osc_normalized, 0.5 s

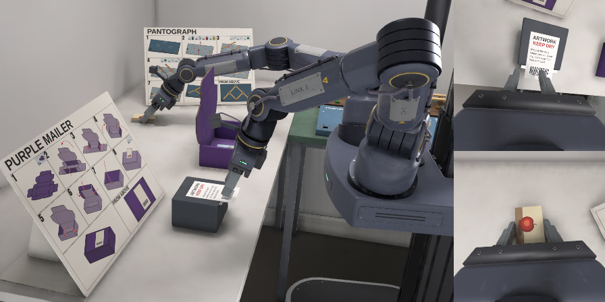R 772 -378 18, 64 2 -77, 3 -100 0, 59. L 418 254 119, 34 -14 -93, -4 -99 13, 41. Base. Camera 332 1276 677, 8 -90 -42, -99 -11 4

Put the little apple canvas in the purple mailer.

[-0.002, 0.001, 0.357, 0.001, 0.003, 0.000, 0.04, 0.000, 0.000, 0.000, 0.000, 0.000, 0.000, 0.26, 0.000, 0.000, 0.000]
